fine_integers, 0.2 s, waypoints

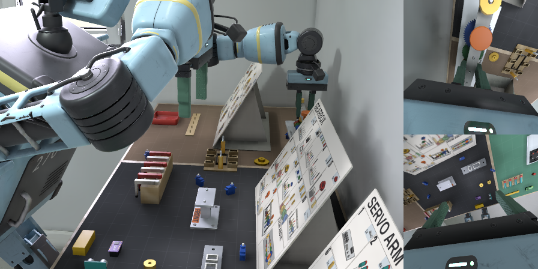R 431 -41 347, 0 0 -100, 0 -100 0, 110. L 624 496 173, -1 0 -100, -99 -16 1, 21. Base. Camera 650 -871 600, -22 91 -35, 97 24 0
43138,-4142,34720,31403,-4,-28,11000,62403,49636,17305,23827,-20324,-62,2139,0,0,0

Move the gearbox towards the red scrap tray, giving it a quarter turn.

42985,-4237,34770,31411,-3,-6,11000,61503,48433,18205,24177,-19904,-59,957,0,0,0
